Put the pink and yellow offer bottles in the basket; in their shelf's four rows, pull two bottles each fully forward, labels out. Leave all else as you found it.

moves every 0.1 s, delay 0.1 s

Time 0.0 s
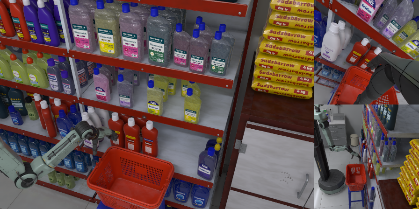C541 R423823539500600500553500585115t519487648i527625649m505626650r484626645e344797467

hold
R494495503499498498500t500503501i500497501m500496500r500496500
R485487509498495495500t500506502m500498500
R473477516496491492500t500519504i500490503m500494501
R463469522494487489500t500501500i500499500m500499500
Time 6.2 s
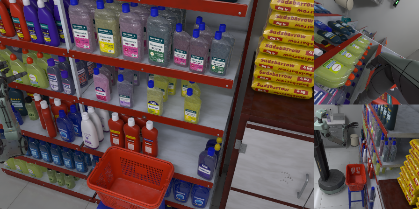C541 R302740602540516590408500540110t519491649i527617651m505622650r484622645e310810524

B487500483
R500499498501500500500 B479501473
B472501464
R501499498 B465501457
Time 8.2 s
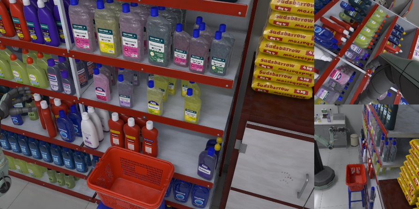C541 R346740534585515551448500586110t519491649i527617651m505622650r484622645e308811465

B517500477
R504501500 B524500467
B531499458
B536499449
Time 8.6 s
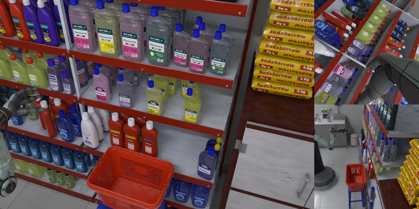C541 R359740532587515547453500588110t519491649i527617651m505622650r484622645e318811465

B541498444
R502500499 B545498440
B549497437
B550497434
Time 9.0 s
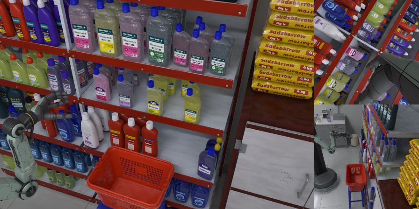C541 R397740520593515532468500595110t519491649i527617651m505622650r484622645e346811461

B550496434
B549496436
B547497440
B544497446
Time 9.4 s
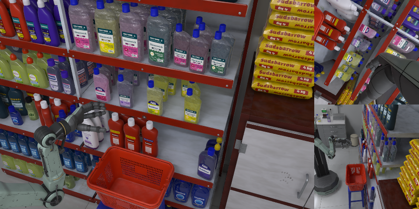C541 R442740497598516513487500599110t519491649i527617651m505622650r484622645e379811449

B540497450
B535498458
R498499500 B528498467
B521499475
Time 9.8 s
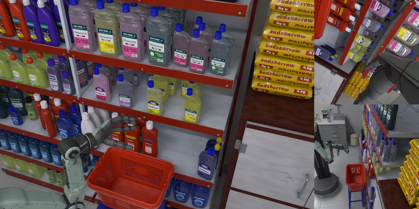C541 R474740473599516497503500600110t519491649i527617651m505622650r484622645e404811435

B514499484
R497499502 B506499493
B503499502
B507499510
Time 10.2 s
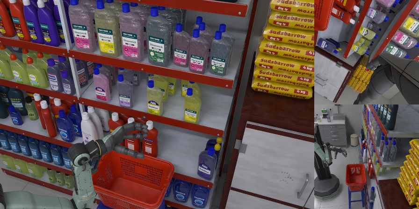C541 R484740463598516492508500600110t519491649i527617651m505622650r484622645e412811430

B514499519
B520500529
R503502500 B526500538
B531500545
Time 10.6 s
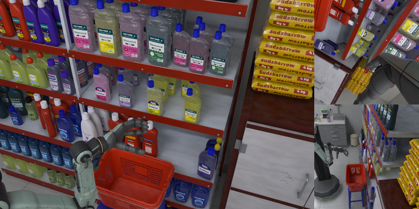C541 R485740469599515497503500600110t519491649i527617651m505622650r484622645e416811433

R499500502 B535501552
B538502559
B542502563
B545503565
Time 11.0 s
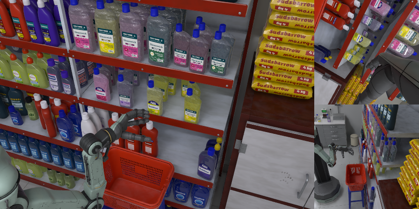C541 R488740489598515511489500599110t519491649i527617651m505622650r484622645e424811442

B546503567
R500500501 B547503567
B547503567
B546503566
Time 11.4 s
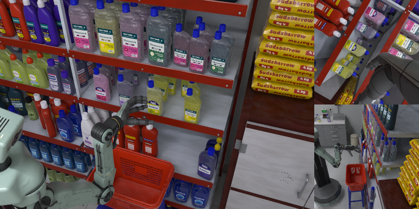C541 R487740515594515530470500595110t519491649i527617651m505622650r484622645e434811457

B544503563
B542503559
B539503554
B534503547
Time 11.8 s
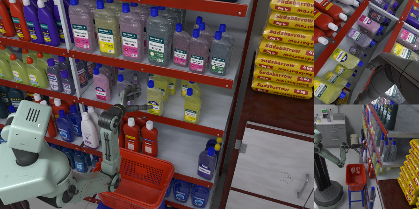C541 R482740540587516548452500588110t519491649i527617651m505622650r484622645e441811473

B530502540
R499499499 B525502532
B519502524
R501500499 B513501516
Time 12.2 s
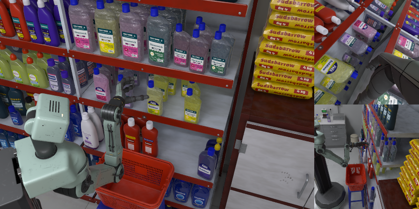C541 R475740556580516559441500581110t519491649i527617651m505622650r484622645e443811484

R500499498 B507501507
R500499498
hold
hold
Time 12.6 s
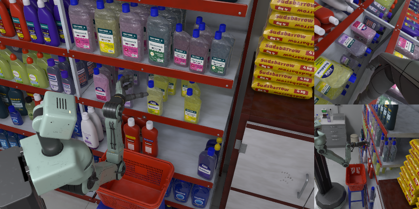C541 R474740560578516561438500579110t519491649i527617651m505622650r484622645e445811487

hold
hold
hold
hold
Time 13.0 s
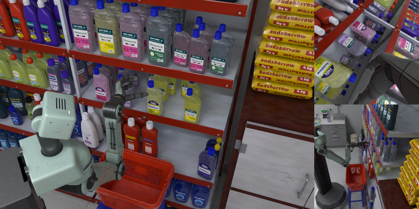C541 R474740560578515561438500579110t519491649i527617651m505622650r484622645e445811487

R504506500497496503500
R509513500494492506500
R515519500492488509500
R518523500490485511500
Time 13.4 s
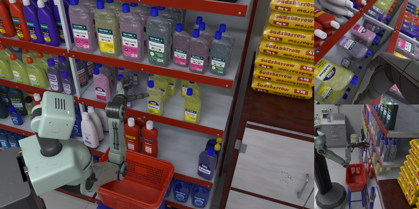C541 R475743560573521565434501575110t519491649i527617651m505622650r484622645e449810486

R519526500488484511500
R519528500486484510500
R518527501486484509500
R518525501486484509500
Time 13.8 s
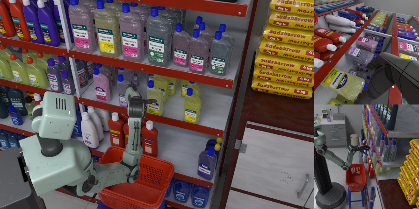C541 R482756561552544573418501557110t519491649i527617651m505622650r484622645e465808481

R515520500489488507500
R510513500492492504500
R504506500495496502500
hold
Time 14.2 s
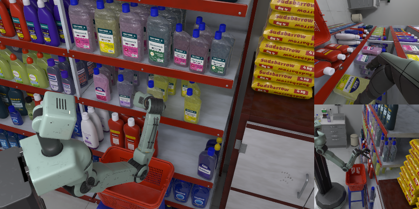C541 R488765561532560573409500541110t519491649i527617651m505622650r484622645e474803479

R500500500500500500500
hold
R501501501
R503500510
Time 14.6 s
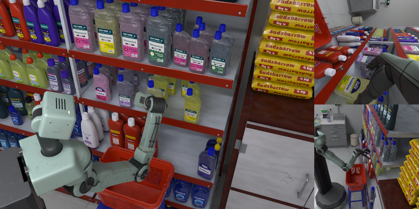C541 R488766561531561572408500540110t519491649i527617651m505622650r484622645e474802480

R507500520
R511500527
R513500530t500502500m500499500r500499500
R512500527t500505500i500501499m500496500r500495500
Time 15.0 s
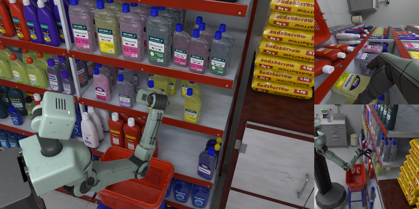C541 R491766569531562572408500540110t519491649i527617651m505622650r484622645e475799483

R510499522i500501499
R505499513i500502499m500496500
Ri500504498
Ri500505498
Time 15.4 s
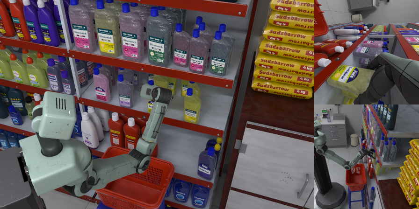C541 R495766578531562572408500540101t519496649i527613652m505618650r484618645e476795486

Rt500501500i500508498m500498500r500498500
Rt500505500i500510497m500495500r500495500
Rt500508500m500492500r500492500
Rt500510500m500490500r500490500
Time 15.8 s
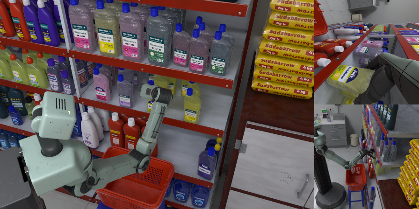C541 R495766578531562572408500540100t519497649i527618651m505615650r484615645e475795486

Rt500506501i500499500m500499500r500499500
Rt501517501i500492501m500497500
Rt501529500i500486502m500493500
Rt501531498i500488501m500490499
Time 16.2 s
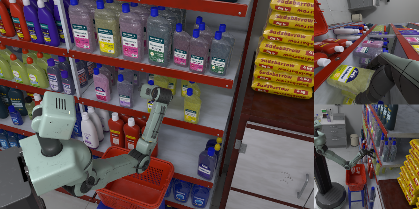C541 R495766578531561572408500540089t519504649i526613652m505611650r484610645e475795486

R500499500i500489500m500488499
R500495500r500499500
R500490500
R499486499i500488500m500487499
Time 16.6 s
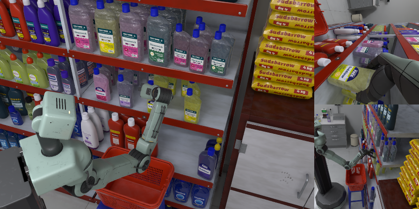C541 R496766578531562572408500540084t520508649i527611652m505611650r484611645e476794486

R499486498t499528497i500486500m500485499r500498500
R499489498
R500494499
hold
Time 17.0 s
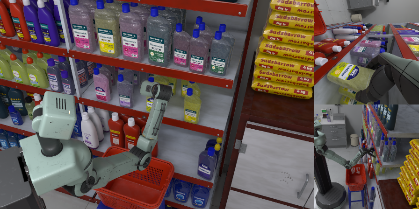C541 R495761578531562572408500540083t522509649i527611651m505611650r484610645e477791488

hold
hold
Rt497528497r500498500
R499498498
